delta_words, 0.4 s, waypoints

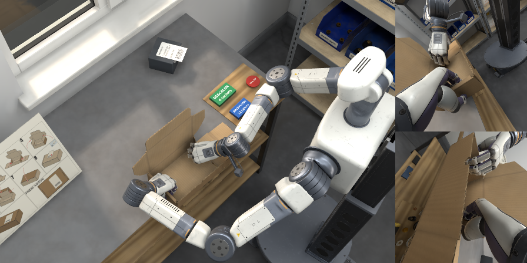R 26 1718 873, -22 83 51, -92 -1 -38, 0, tips 15 42 122, 22 54 124, 4 54 123, -12 54 120, -27 53 109. L -89 1704 698, 3 100 4, -71 5 -71, 14, tips 16 -35 121, 21 -64 124, 4 -65 124, -13 -65 122, -27 -66 109. Base. Camera 2538, 1 87 49, 100 -1 0

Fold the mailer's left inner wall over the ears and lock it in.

R right 1 down 17 away 2 tipright 2t505531483i498482491m501493496r500498499l500500499 L left 4 down 10 near 1 tipaway 9 tipright 9 close 14t504471487i499520493m500508497r501506498l500502500 B500500500
